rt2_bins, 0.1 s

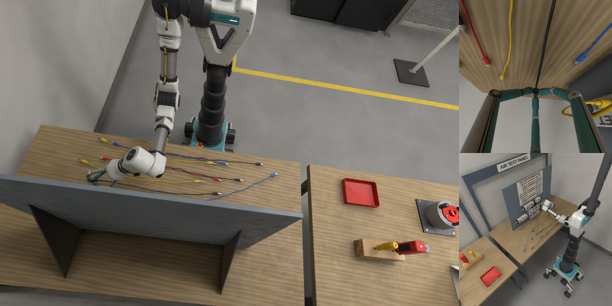R 589 -432 896, 13 -72 -68, 93 -15 33, 12, tips 0 -11 199, 8 8 198, -13 8 199. Base. Camera 911 23 1964, -45 7 -89, -10 99 13

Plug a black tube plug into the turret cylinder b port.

0 128 127 132 127 128 142 255 128 128 128 128 128 128 128 128 128 128 128 128
